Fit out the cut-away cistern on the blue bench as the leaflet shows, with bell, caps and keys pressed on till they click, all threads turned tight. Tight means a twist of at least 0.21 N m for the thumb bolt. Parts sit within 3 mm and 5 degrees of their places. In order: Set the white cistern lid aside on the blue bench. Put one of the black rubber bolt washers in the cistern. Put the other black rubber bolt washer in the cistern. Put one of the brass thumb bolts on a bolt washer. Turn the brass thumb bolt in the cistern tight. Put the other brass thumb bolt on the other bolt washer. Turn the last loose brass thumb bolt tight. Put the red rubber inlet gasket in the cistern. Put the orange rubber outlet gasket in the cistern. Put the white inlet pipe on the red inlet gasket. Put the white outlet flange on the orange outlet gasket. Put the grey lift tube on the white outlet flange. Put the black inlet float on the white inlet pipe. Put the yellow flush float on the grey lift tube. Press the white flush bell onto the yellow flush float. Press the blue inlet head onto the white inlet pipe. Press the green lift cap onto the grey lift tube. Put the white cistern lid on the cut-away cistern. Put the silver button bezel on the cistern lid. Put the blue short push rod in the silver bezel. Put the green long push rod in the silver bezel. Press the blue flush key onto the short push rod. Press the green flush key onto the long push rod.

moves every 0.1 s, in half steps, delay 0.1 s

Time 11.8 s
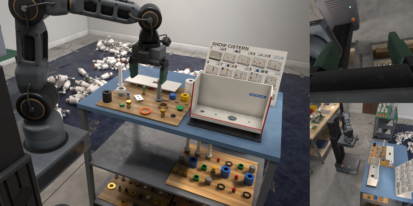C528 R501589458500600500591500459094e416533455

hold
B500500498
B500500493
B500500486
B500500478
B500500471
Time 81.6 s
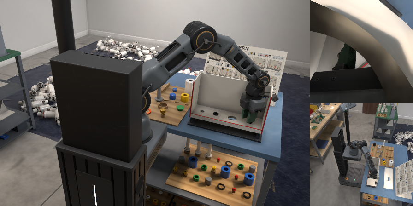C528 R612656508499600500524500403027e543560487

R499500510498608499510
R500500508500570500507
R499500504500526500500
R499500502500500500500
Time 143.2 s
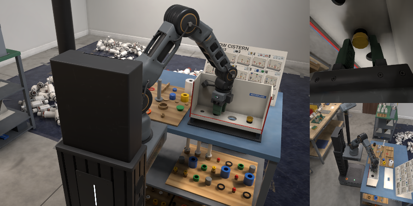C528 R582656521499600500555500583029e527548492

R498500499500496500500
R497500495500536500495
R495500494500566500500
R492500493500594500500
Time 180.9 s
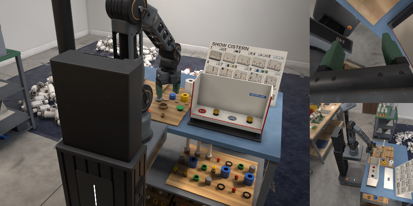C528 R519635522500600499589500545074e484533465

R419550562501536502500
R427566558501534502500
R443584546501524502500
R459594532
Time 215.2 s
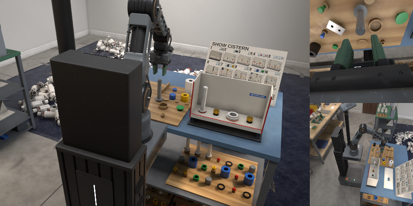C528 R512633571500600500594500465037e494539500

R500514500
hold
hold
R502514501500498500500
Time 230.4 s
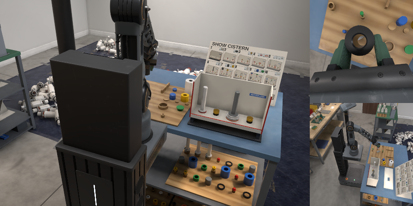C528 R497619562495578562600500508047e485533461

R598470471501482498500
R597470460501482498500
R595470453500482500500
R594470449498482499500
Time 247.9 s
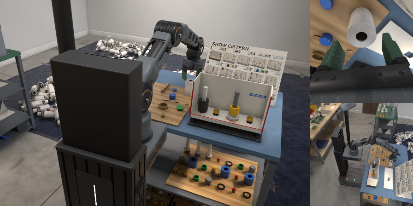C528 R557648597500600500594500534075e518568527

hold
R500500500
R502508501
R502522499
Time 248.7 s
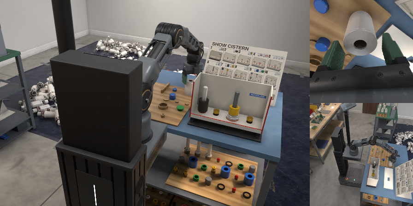C528 R558654597500600500594500534075e519571528

hold
R500500500
R500500500498500499472
hold
R500500500
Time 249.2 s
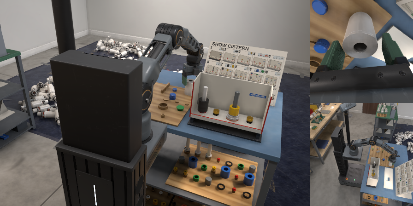C528 R558655597500600500594500534075e519572529

hold
hold
hold
hold
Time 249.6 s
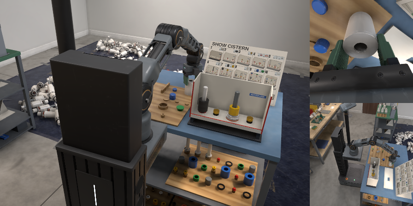C528 R558655597500600500594500534057e519572529

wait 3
R500476500
R503452497500502500500
R518428480502506501500
R536418463500512500500
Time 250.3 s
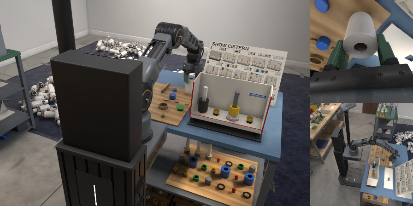C528 R558650597500600500594500533057e519570528

R546410451500514500500
R546412449500514500500
R548412450500516500500
R550410450500516500500
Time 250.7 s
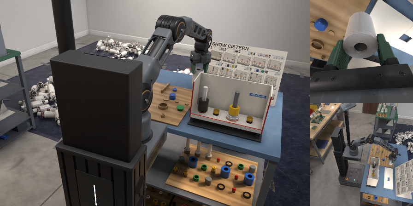C528 R566633588500600501597500525057e520561520

R550410450498516501500
R548414450498516501500
R549414448500516500500
R548416443500516500500
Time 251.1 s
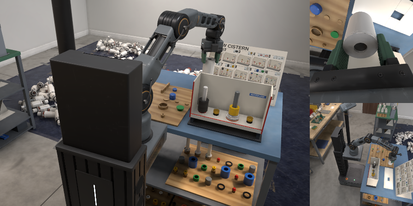C528 R577614577500600500599500513057e522556513

R545424432500516500500
R542436421500518500500
R535454408500522500500
R530470398498526499500
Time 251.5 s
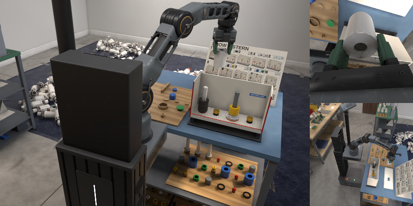C528 R586598564500600501600500501057e524553505

R523486392498526499500
R520494389500524500500
R518498389500524500500
R518500389500524500500
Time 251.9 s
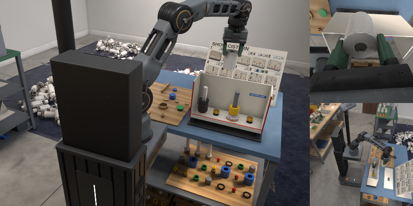C528 R592594542500600501599500483057e521545493

R515506392498526499500
R515514400498524501500
R510536430498516501500
R506560464500506500500
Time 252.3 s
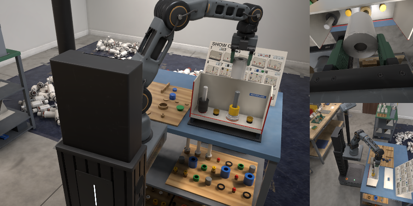C528 R595596519500600500594500466057e518541484

R501576488
R501580496
R500580500
R499578502
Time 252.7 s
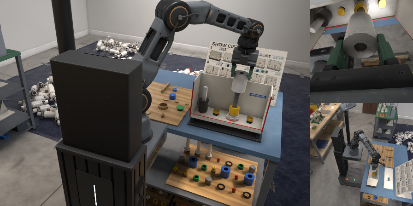C528 R596610514500600500593500463057e519541483

R499568502
R500552500
R500528500
hold
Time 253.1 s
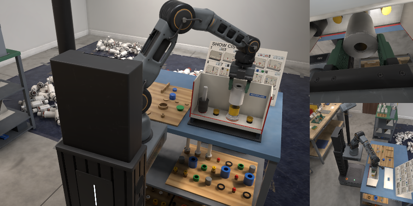C528 R596624514500600500593500463057e523543484

hold
hold
hold
R500508500
R500518500
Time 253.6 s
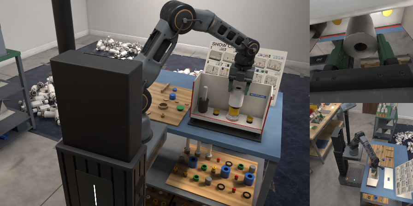C528 R596625514500600500593500463057e523544484

R500524500
R500522500
R499526502
R499532502
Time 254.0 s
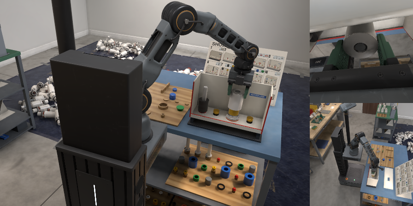C528 R596630514500600500593500463057e524544485

R500534500
R500532500
R500520500
R500508500
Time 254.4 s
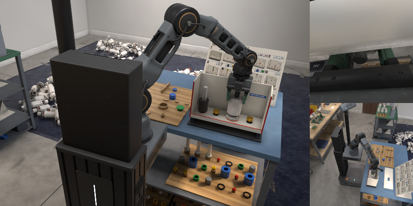C528 R596637514500600500593500463057e527546486

hold
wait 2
R500504500
R500508500
R500512500
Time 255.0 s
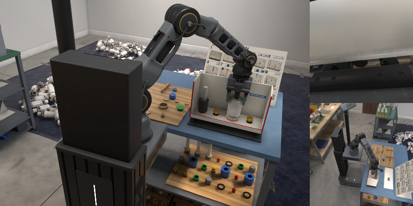C528 R596638514500600500593500463057e527546486

R500512500
R500512500
R500510500
R500510500
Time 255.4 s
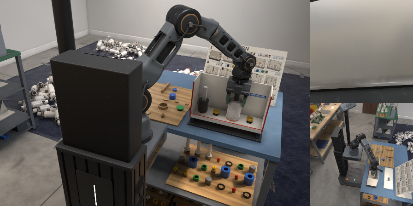C528 R596640514500600500593500463057e528547487

R500514500
R500520500
R500524500
R500526500
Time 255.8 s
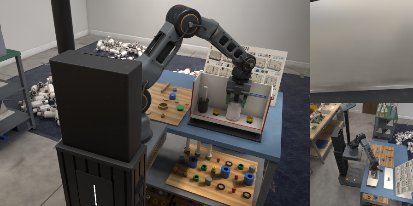C528 R596640514500600501593500463057e528547487

R502502501
hold
hold
hold
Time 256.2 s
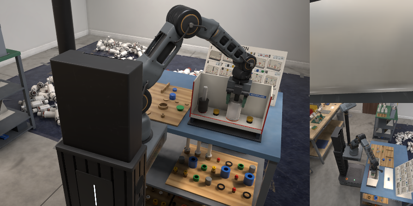C528 R596640515500600500593500463057e528547487

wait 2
R499500498
R499498498498500499510
hold
R500498500
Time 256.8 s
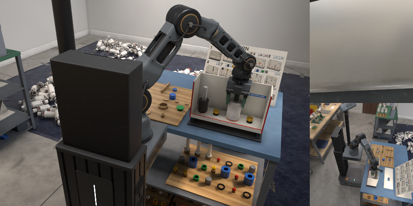C528 R596640514500600500593500463057e528547487

hold
hold
hold
R500496500
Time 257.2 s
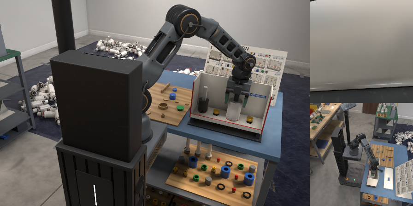C528 R596640514500600500593500463067e528547487

R500478500
R500452500
R500422500
R499400504
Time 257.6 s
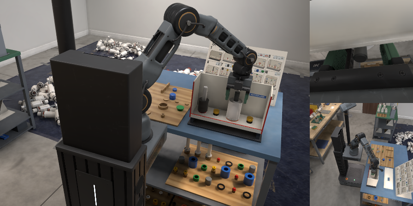C528 R596633514500600500593500463067e526546486

R493394517
R483404535
R469434564
R458464588500498500500
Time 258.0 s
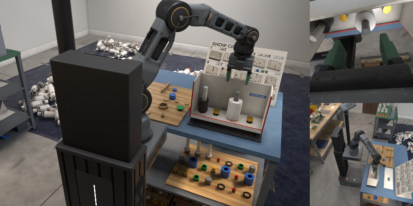C528 R594613519500600500593500463067e520542484

R452490600500496500500
R451498602500496500500
R448506599499496502500
R445510601502496501484
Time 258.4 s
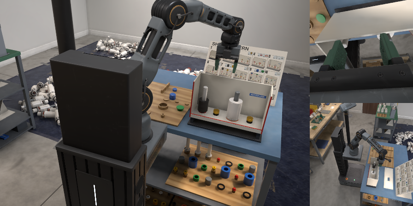C528 R584610540500600499594499465067e516542490

R441522593502496501500
R436534583
R432552569500498500500
R429564558500496500500
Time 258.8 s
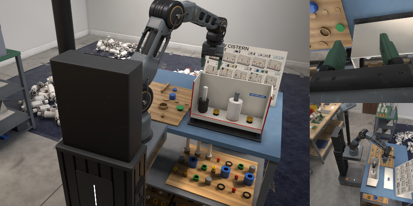C528 R571615558500600500594500467064e514544498

R428574547
R427576541
R427578537502498501500
R429578537
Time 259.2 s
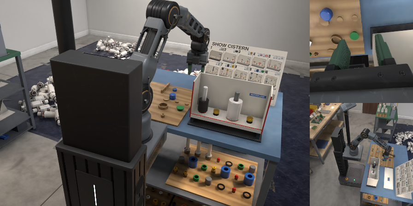C528 R555631568500600499595499469051e511545504

R429576537500496500500
R428578539
R429578537
R433576535502498501500
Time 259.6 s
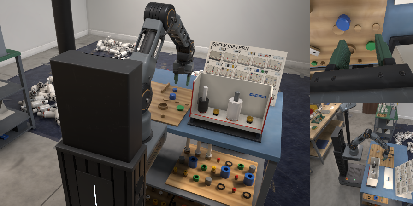C528 R540647576501600499596499471051e509549512

R453564524
R475550514
R493528504
hold
